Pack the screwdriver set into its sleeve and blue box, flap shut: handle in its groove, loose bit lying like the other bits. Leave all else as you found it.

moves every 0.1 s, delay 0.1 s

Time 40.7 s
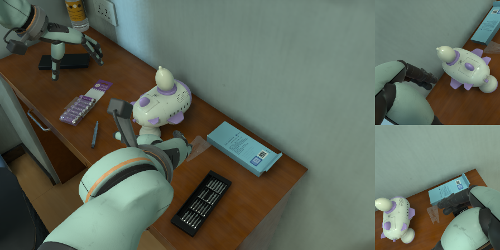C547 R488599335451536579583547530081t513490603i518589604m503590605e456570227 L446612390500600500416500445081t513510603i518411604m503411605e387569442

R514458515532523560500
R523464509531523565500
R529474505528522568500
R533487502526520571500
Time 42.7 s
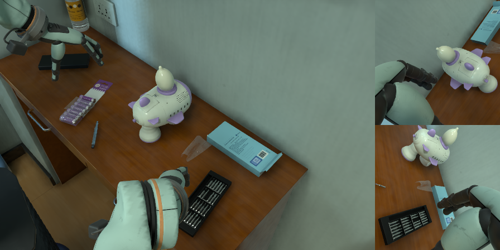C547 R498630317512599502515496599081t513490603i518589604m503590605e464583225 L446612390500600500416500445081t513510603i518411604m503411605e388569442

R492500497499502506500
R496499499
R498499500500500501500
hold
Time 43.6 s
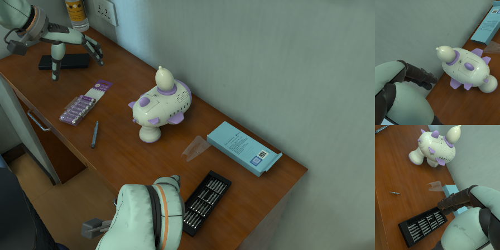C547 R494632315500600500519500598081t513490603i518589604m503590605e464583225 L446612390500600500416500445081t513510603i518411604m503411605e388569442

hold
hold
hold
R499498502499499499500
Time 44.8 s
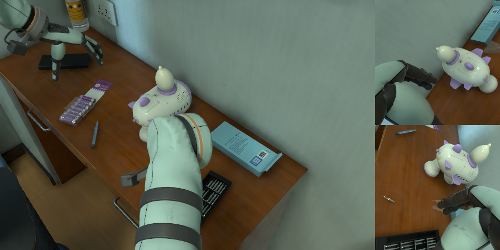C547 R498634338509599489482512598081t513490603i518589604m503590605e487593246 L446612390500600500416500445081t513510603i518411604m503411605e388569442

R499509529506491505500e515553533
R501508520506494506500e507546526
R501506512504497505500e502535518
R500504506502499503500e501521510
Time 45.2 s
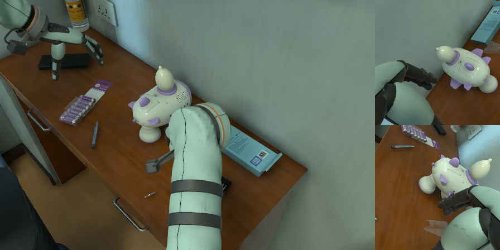C547 R499638350502600498469502595081t513490603i518589604m503590605e495615260 L446612390500600500416500445081t513510603i518411604m503411605e387569442

hold
hold
hold
hold
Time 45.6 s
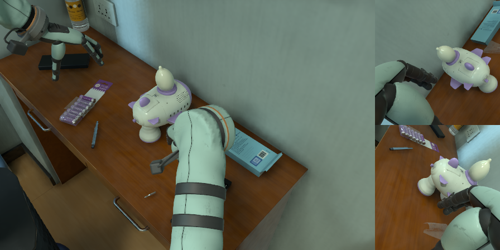C547 R499639351500600500469500595081t513490603i518589604m503590605e495620263 L446612390500600500416500445081t513510603i518411604m503411605e388569442

hold
Ri499500500m500493500
Ri497500500m500475495
Ri496500500m501455478
Ri496500500m502456461
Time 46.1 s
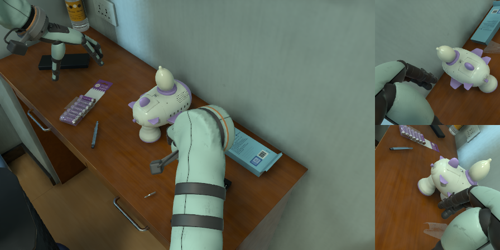C547 R499639351500600500469500595079t513490603i516589604m504573603e495620263 L446612390500600500416500445081t513510603i518411604m503411605e388569442

Rm501473463
Rm500491481
Rm501498492
hold
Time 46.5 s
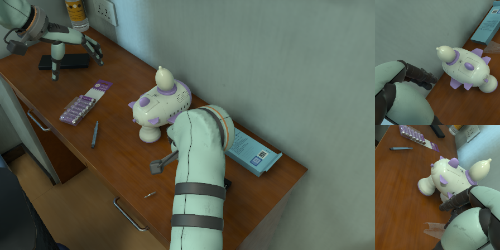C547 R499639351500600500469500595061t513489603i513588604m505537566e495620263 L446612390500600500416500445081t513510603i518411604m503411605e388569442

R498497500t500503501i500497501
R497490499500499500500t500508501i500492499 L499497497500503500500
R495480498t500511497i500488493 L499496494500506500500
R493467497500498501500t500512493i500488489 L500494489500511500500
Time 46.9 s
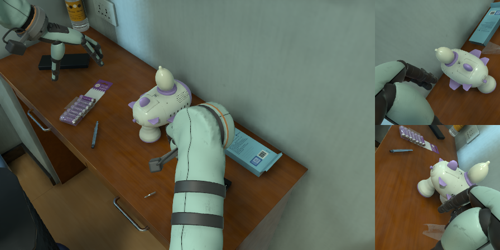C547 R499636350500600500468500595052t513494604i513581605m506537563e495619263 L446611389500600500415500448081t513510603i518411604m503411605e388569442

R489459496500497502500t500511487i500490487 L500492485500515500500
R484465494499494503500t500510488i500490492 L500491483500517499500
R480481492498492504500t500511492i501490496 L501490483500518499500
R482510494498492504500t500510497i501490500 L501490482500518500500
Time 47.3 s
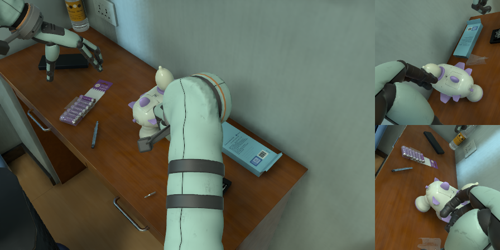C547 R493622348497600499462500592030t513509592i513566592m506537563e496610263 L446608383500600500405500469081t513510603i518411604m503411605e390571442

R487535497499494503500t501511499i501488500 L501491482499518500500
R493544498499496502500t501510500i500495500 L502491482499519500500
R496544499499497502500i501495500 L501490482500519500500
R497543500t501505500 L501490482500518500500
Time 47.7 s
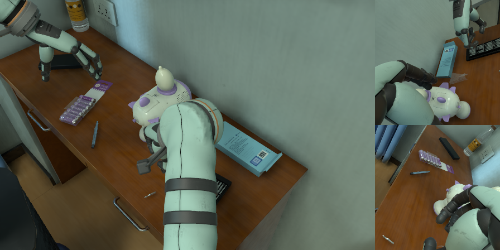C547 R488637347493600496454500589012t514521591i514556592m506537563e495617262 L447605375500600500400500497081t513510603i518411604m503411605e394575442

R497543500500499500500t500500499i500496499m500500499e493531499 L501491482500518500500e516515497
R497542500500498500500t500503497i502489495m500500498e492532501 L500491483499517500500
R497539500t500501500i500499500m499500500 L500492485499515500500
R497530500500499500500t500503499i500497499m499500500 L500494489500511500500
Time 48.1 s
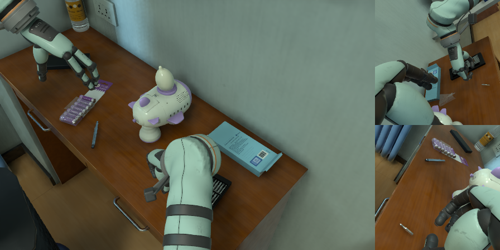C547 R488655347492600496452500588007t514524590i515551590m506537562e492629260 L448602368500600500402500521081t513510603i518411604m503411605e400579440

R498518500t500501501i499505502m500500501 L499496493500507500500
R498508500t500500501 L499497497
hold
hold
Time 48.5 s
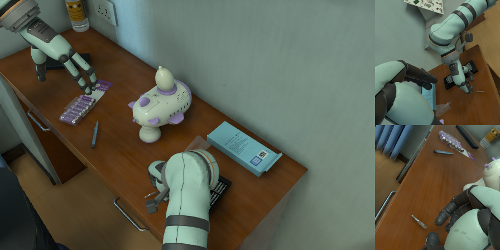C547 R487665347491600496451500587005t514526590i515552591m505536562e490635260 L448600365500600500405500533081t513510603i518411604m503411605e403580438

hold
hold
L498498500
L497497500
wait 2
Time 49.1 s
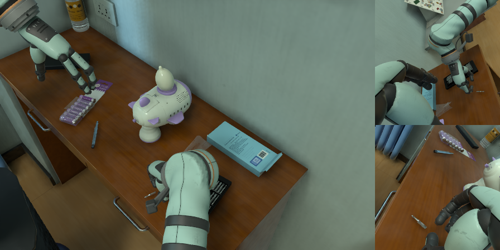C547 R487664347491600496451500587006t514526591i515553591m505536563e490635260 L448600365500600500405500532081t513510603i518411604m503411605e403580438

hold
R496501502499500501500
R492505504
R489509506
R488511507
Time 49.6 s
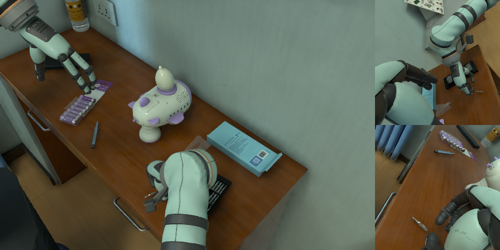C547 R486666348490599495451500587006t514526591i515553591m505536563e490636261 L448600365500600500405500532081t513510603i518411604m503411605e403580438

R492510505
R495509502
R498508500
R499506500
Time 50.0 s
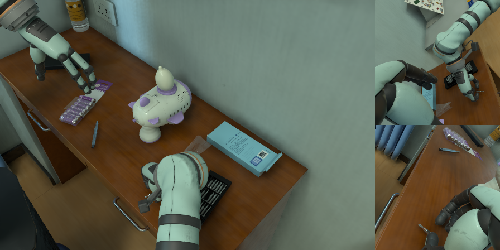C547 R482671350490599495451500587006t514526591i515553591m505536563e489640262 L448600365500600500405500532081t513510603i518411604m503411605e403580438

R499503500
hold
hold
Rt500503501i500498501
Rt500505501i500496501
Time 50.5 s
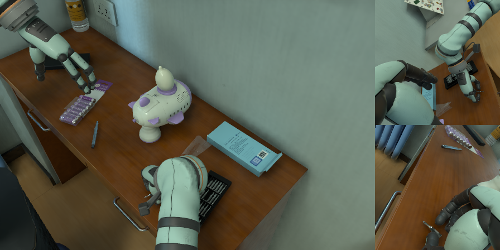C547 R482673350490599495451500587006t514526590i515553591m505536563e488641262 L448600365500600500405500532081t513510603i518411604m503411605e403580438

Ri500496500
Rt500503500i500495500
Rt500502500i500495500
Rt500502500
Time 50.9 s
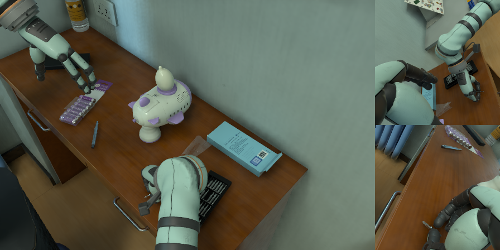C547 R482673350490599495451500587000t514531590i515548591m505536563e488641262 L448600365500600500405500532081t513510603i518411604m503411605e403580438

Rt500502500i500495500
Rt500503500
Rt500499500i500499500
Rt500501499i500499499m500500499
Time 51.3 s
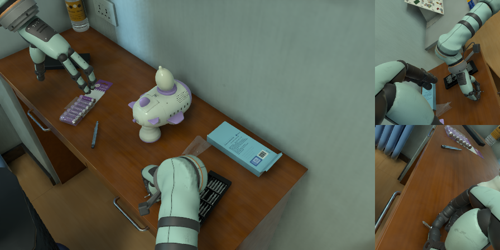C547 R482673350490599495451500587000t514532590i516544592m505536562e488641262 L448600365500600500405500532081t513510603i518411604m503411605e403580438

Rt501503498i501497498m500500497
hold
Rm500500497
R499498499m500500497
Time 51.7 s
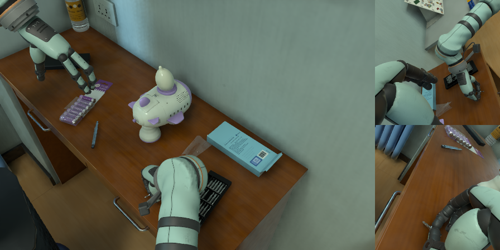C547 R482673350490599495451500587000t515532590i516544591m505537560e488641262 L448600365500600500405500532081t513510603i518411604m503411605e403580438

R499492499
R499482500m500500497
R499467500500501500500
R501459500500504500500
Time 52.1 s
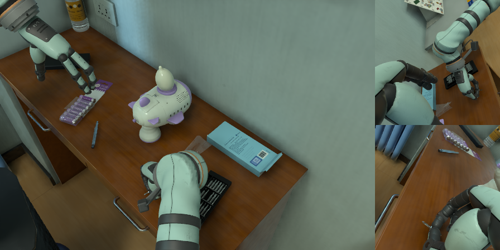C547 R482668350491599495451500587000t515532590i516544591m506537557e489639262 L448600365500600500405500532081t513510603i518411604m503411605e403580438

R504467501500510501500m500501498
R507481500500516502500
R509490500501518502500
R508495500501518501500e497501492
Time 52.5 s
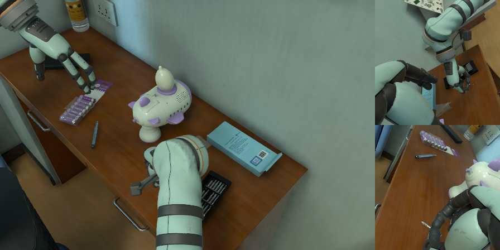C547 R485656350488599497468499595000t515532590i516544591m506538554e492630260 L448600365500600500405500532081t513510603i518411604m503411605e403580438

R508496500501519501500
R508496500501519501500t500502499i500498499
R507497500501519501500m500499501
R507497500501519502500m500499502
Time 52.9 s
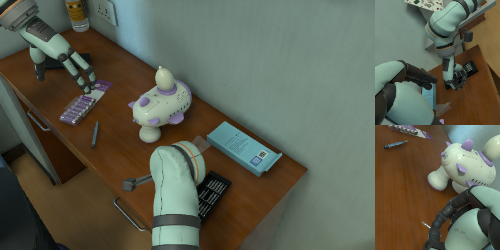C547 R489655350486599502497497600000t515532590i516544591m506538554e491629256 L448600365500600500405500532081t513510603i518411604m503411605e403580438

R508496500501518502500
R508496500501518501500m500500502
R508496500501519501500
R508496500501519501500
